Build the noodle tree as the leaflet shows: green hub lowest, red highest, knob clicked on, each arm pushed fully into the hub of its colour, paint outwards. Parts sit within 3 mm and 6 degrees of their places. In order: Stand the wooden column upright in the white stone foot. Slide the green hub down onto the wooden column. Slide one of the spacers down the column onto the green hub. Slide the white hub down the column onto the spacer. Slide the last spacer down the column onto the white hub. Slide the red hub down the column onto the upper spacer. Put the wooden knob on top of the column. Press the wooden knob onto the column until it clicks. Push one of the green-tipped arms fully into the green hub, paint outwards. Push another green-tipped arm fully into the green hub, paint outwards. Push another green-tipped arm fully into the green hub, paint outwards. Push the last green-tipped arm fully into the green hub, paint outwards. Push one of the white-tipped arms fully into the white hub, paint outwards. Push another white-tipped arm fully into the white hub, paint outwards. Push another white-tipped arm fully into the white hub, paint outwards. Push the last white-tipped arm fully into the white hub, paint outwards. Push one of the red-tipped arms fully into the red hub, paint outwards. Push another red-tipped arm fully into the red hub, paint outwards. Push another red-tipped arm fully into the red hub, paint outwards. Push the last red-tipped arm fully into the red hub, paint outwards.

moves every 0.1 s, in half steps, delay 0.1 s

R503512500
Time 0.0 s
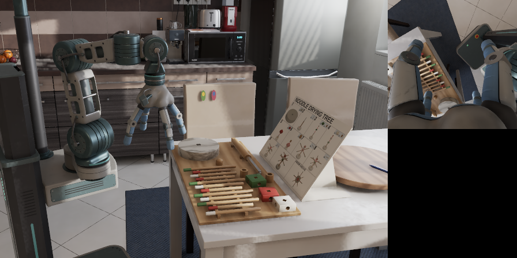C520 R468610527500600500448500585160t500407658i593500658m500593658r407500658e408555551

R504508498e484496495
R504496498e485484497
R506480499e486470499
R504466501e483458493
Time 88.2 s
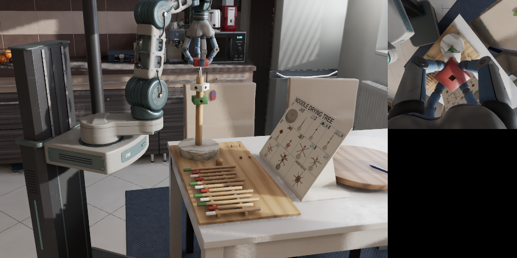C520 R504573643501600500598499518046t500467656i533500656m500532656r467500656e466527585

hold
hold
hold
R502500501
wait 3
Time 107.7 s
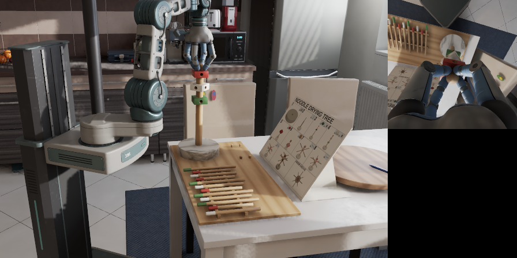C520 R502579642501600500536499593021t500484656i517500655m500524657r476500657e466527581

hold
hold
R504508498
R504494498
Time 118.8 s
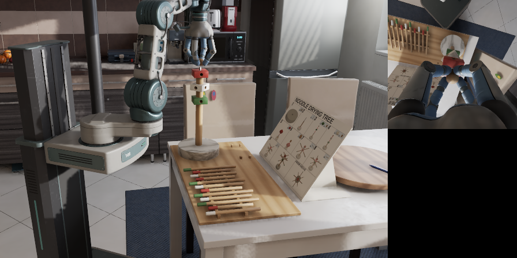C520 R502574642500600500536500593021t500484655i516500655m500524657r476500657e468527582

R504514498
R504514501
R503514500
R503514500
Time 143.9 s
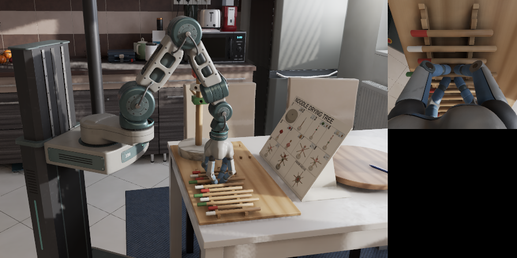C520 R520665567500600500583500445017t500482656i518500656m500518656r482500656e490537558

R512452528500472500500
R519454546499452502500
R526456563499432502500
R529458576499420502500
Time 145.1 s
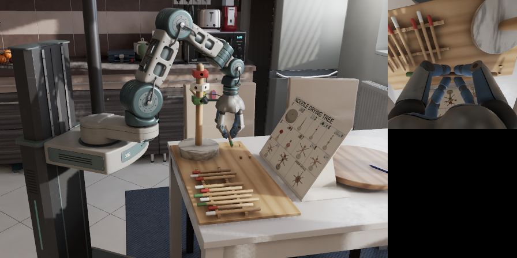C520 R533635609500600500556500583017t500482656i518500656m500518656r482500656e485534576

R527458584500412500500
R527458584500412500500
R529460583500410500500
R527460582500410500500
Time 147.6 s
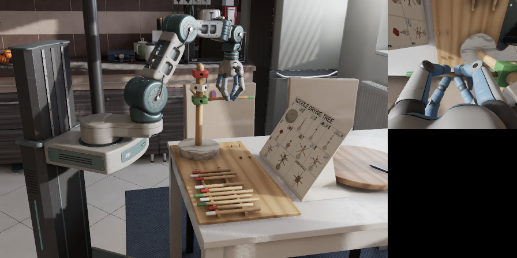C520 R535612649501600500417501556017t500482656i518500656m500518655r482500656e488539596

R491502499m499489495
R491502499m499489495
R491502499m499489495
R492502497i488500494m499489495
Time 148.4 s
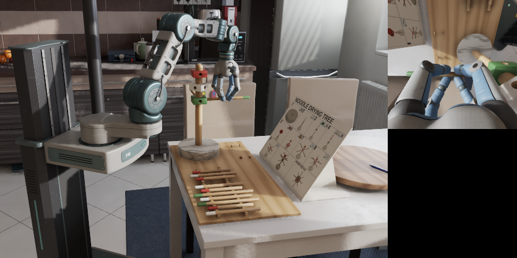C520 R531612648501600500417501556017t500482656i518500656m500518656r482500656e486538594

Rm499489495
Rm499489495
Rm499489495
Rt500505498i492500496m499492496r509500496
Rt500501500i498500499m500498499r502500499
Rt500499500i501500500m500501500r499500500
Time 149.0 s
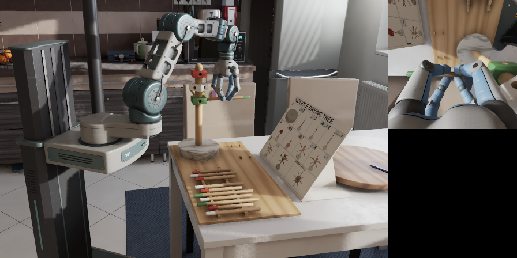C520 R531612648501600500417501556017t500482656i518500656m500518656r482500656e486538594

Rt500497500i503500500m500503500r497500500
Rt500496500i503500500m500504500r497500500
Ri503500500
Rr498500500
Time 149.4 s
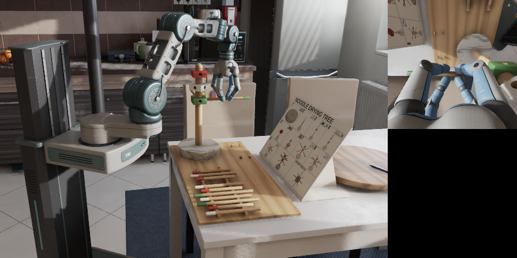C520 R531612648501600500417501556024t500478657i521500656m500521656r479500656e486538594

Rt500498501i503500501m500502501r497500501
R503500500i503500501m500503501r497500501
R503488500t500498500r497500501
R503474500
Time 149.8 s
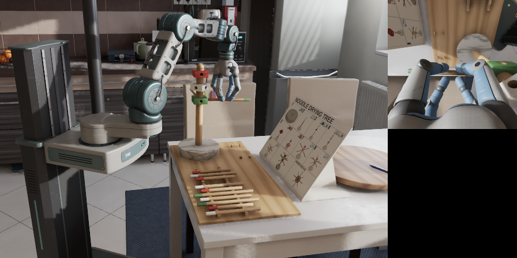C520 R531611648501600500417501556029t500476657i524500657m500524657r476500657e485538594

R505464494500504503500t500499500i501500500
R507464483500510503500r499500500
R512480459499520502500i501500500
R513502438499532502500
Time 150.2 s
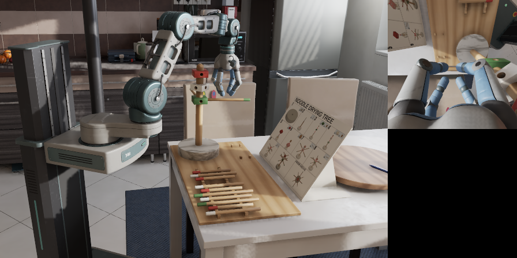C520 R532604645501600500420500560031t500474657i525500657m500525657r475500657e485536591

R515526412500544500500
R511542394500552500500
R502550382500552500500
R493552381500552500500
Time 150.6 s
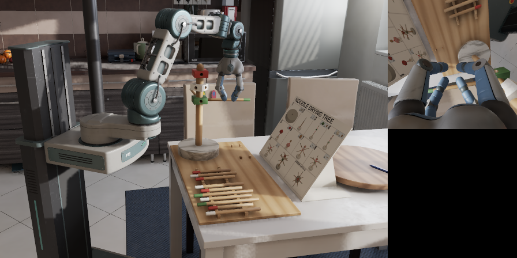C520 R533610626500600500444500583032t500474657i526500657m500525657r475500657e481533577

R489554380500550500500
R486554381500550500500
R489556380502550501500
R490556381502550501500
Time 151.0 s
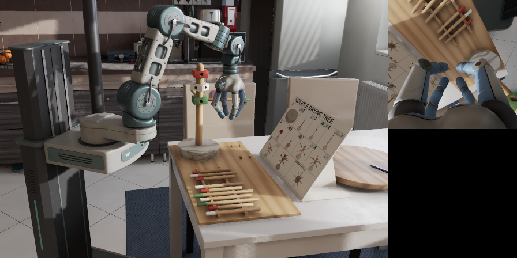C520 R530621600501600500479500598032t500474657i526500657m500525657r475500657e476530563

R489558383499550502500
R489558383499550502500
R489558383500548500500
R487558382500548500500
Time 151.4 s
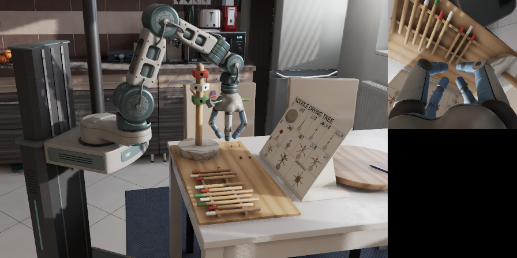C520 R528633575500600500515500599032t500474657i526500657m500525657r475500657e474530553

R489556383500548500500
R489556390499546502500
R492560410499538502500
R496560438500526500500
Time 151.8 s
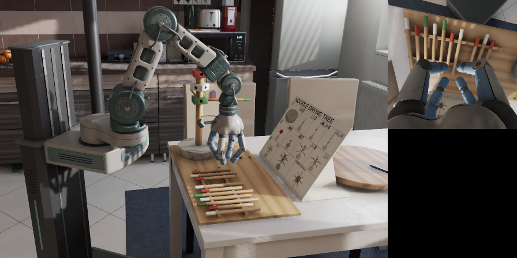C520 R524644551500600500548500588032t500474657i526500657m500525657r475500657e477532544

R499552467498514499500
R501538488498506499500
R502520497
R504508498
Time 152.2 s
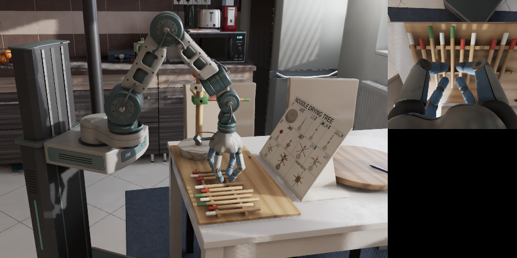C520 R524654545500600500556500583032t500474657i526500657m500525657r475500657e481535542

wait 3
Rt500504498i495500498m500495498r505500498
Rt500501500i499500500m500501500r499500500
Rt500503499i495500498m500495498r505500498
Rt500505498i491500496m500491496r509500496
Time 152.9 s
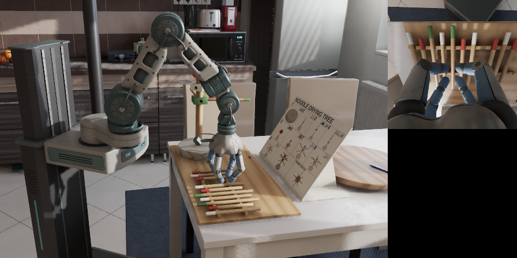C520 R524654545500600500556500583028t500476657i524500656m500524656r476500656e481535542

Rt500509496i487500494m500487494r514500494
Ri489500495
Rt500497502i505500503m500505503r495500503
R503506500t500498501i502500502m500502502r497500502
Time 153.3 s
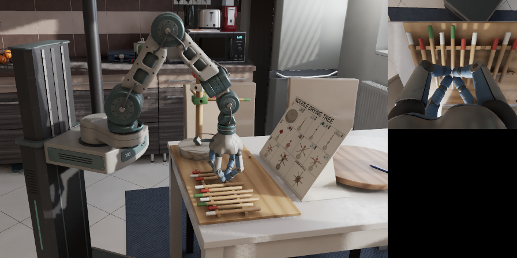C520 R524654545500600500556500583011t500484654i513500652m500513652r487500652e481535542

R503516500t500493504i510500506m500510506r490500506
R503530500i507500503
R504548501m500506503r494500503
R503558502i503500501
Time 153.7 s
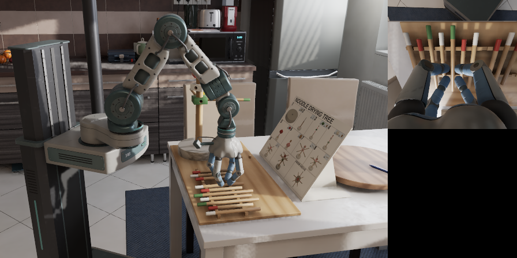C520 R524659545500600500556500583026t500477658i522500657m500522657r478500657e485538542

R502550501
R503536500
R503528500
R503522500
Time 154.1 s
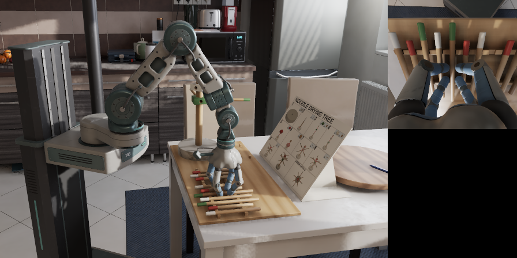C520 R524667546500600500556500583025t500478657i522500657m500522657r478500657e490542543

R504518498
Rt500497501r497500501
Ri503500501m500503501r496500501
Rt500496501
Rt500495501i504500501m500504501
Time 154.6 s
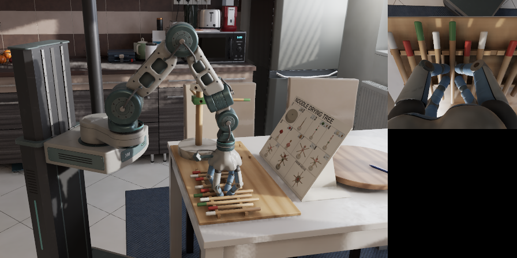C520 R524668546500600500556500583023t500479656i521500657m500521657r479500656e491543543

Rt500502501i498500501m500498501r501500501
Rm500497501r502500501
Ri497500501
Ri498500499m500498499r501500500
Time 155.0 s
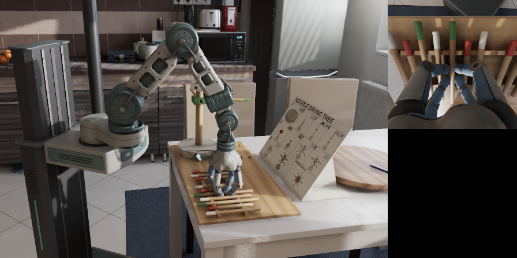C520 R524668546500600500556500583020t500481657i520500658m500520658r481500657e491543543

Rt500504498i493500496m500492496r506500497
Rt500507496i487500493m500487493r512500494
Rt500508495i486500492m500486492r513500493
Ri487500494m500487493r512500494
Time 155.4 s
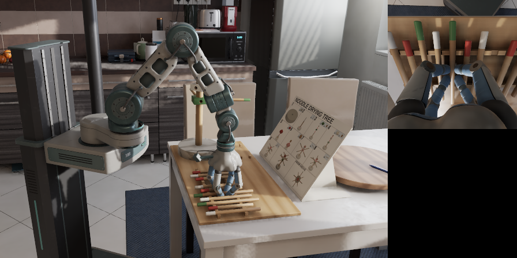C520 R524669546500600500556500583017t500482656i518500656m500518656r482500656e491543543

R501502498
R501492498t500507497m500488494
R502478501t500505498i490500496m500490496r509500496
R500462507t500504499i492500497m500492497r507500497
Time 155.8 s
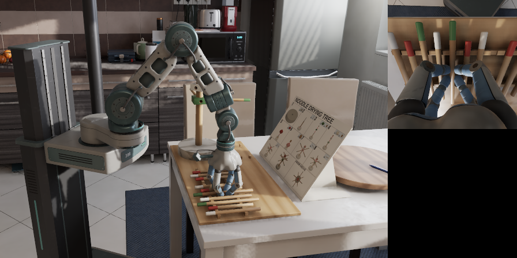C520 R523666545501600500556500583017t500482656i518500656m500518656r482500656e489541543

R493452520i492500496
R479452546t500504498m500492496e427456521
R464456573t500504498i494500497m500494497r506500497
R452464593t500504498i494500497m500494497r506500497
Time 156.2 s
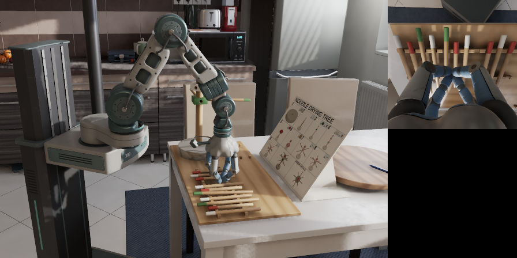C520 R519656555501600500556500583006t500486654i512500653m500512654r488500653e479534547

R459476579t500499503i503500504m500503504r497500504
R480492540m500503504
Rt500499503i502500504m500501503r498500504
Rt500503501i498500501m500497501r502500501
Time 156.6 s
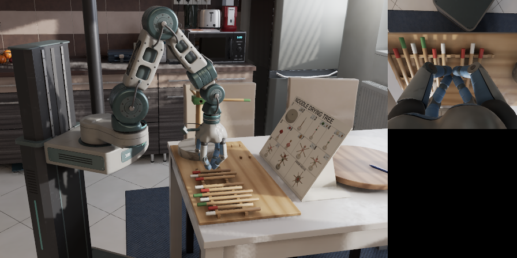C520 R513652565501600500556500583010t500485657i514500657m500514657r486500657e474531551

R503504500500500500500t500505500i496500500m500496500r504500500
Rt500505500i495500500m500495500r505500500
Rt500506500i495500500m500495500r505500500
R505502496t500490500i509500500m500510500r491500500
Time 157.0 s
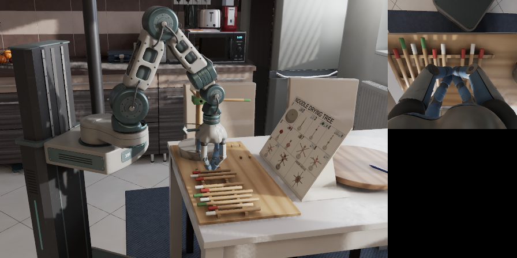C520 R513652565501600500556500583003t500489659i512500658m500511659r488500659e474531551

R509502487t500486500i511500499m500512499r489500499
R517500473t500488499
R527498453t500495499
R535498439
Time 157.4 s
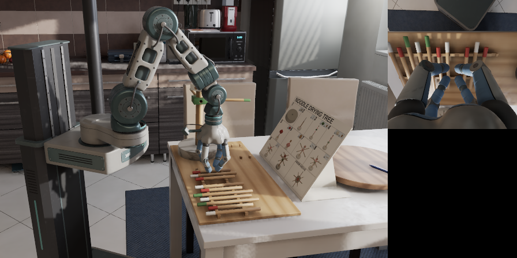C520 R515652560501600500556500583027t500476658i522500657m500523658r478500658e475532548

R538498431502502501500i501500500
R536500437
R529506454
R518512471
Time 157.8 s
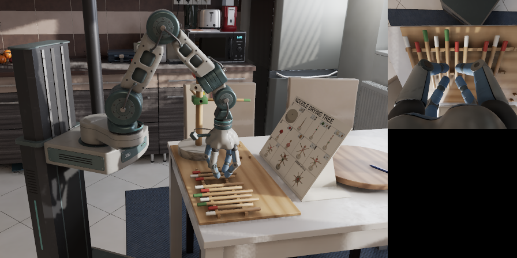C520 R522651547500600501557499582028t500476657i523500658m500523658r477500658e478534542

R511520485
R505522494
hold
hold
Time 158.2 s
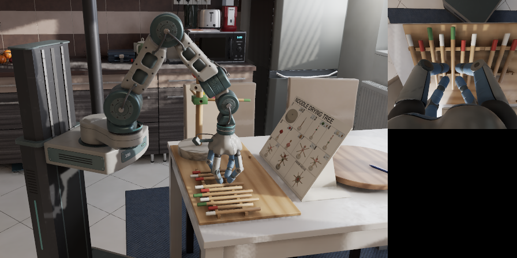C520 R523654545500600501557499582028t500476657i523500658m500523658r477500658e480535542

hold
hold
R504506501
R504516501
R504528501
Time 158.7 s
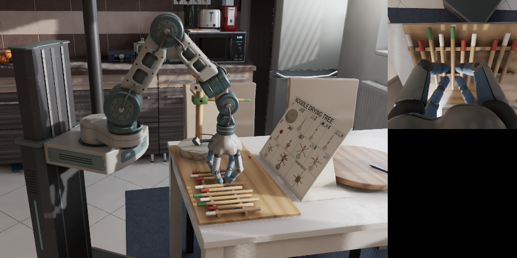C520 R523655545500600500557499582028t500477657i523500658m500523658r477500658e481536542

R503546502
R503556502
R504550501
R504538501
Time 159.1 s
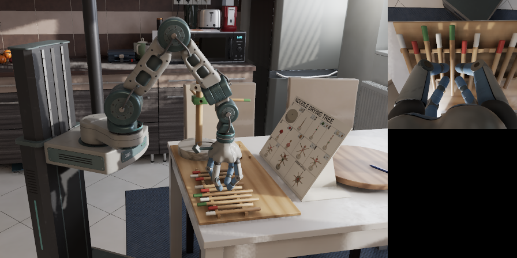C520 R523664546500600500557500582028t500476657i523500658m500523658r477500658e488541542

R503528500
R503522500
R503518500i502500501
Ri503500501m500503501r498500501
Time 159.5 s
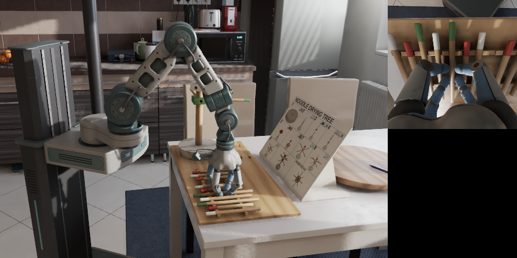C520 R523668546500600500557499582023t500478657i520500656m500521656r479500657e490543543

Ri504500501r497500501
Rt500497502i505500502m500504502r496500501
Rt500502501i499500502m500498501r502500501
Rt500503501r503500501
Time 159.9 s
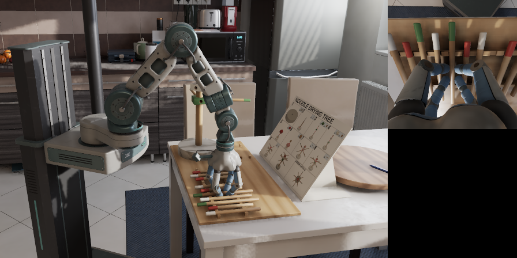C520 R523668546500600500557499582023t500479657i520500656m500521656r479500657e490543543

Rt500502500i500500501m500497501
Rt500502499i498500499m500497499r502500499
Rt500505497i492500495m500492495r508500495
Rt500509495i487500492m500486492r513500492
Ri487500493r513500493
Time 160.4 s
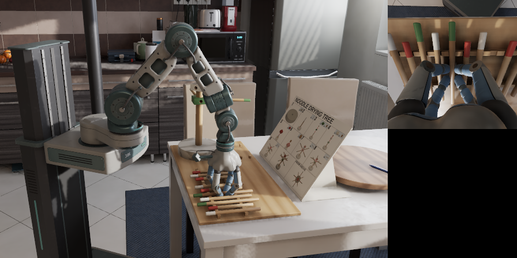C520 R523669546500600500557499582018t500481657i518500656m500519657r481500657e491543543

Rm500488494
hold
R503494500t500507497
R502480501
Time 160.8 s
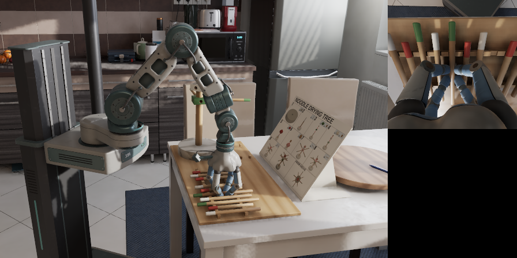C520 R523668546500600500557499582017t500482656i518500656m500518656r482500656e490543543

R500464507
R494452518
R479450542499500502500
R465456568
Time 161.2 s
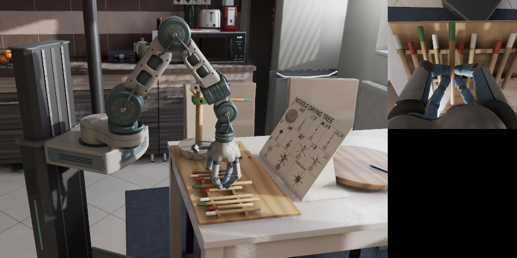C520 R521658550500600500557500582017t500482656i518500656m500518656r482500656e483536545

R454464593
R449468604
R446468607e426474527
R444468607502502501500e427480516
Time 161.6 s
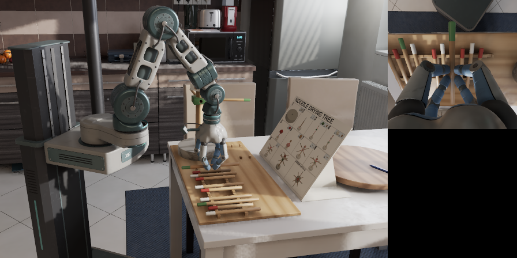C520 R510650571501600499557500582017t500482656i518500656m500518656r482500656e472530553

R442466606e436482513
R441466608e446486513
R441466608
R439468607
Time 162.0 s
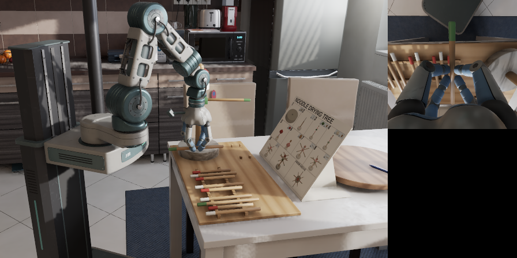C520 R497642594501600500558500582017t500482656i518500656m500518656r482500656e463528557

R441468608
R444466607
R443462605
R440456600500502503500
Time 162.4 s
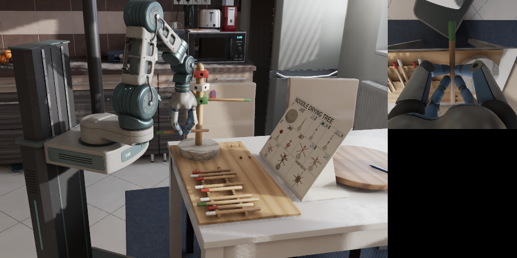C520 R484634616501600500558500582018t500481656i517500655m500519656r483500656e461527564

R431444588i490500495m500486493r510500495
R426434570502498501500
R435432549
R449438532
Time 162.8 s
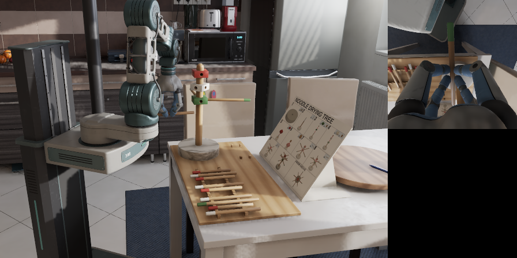C520 R469621632501600500558499582018t500481656i517500655m500519656r483500656e459526566

R478452523499498502500
R503468517499496502500
R522486511
R525498506
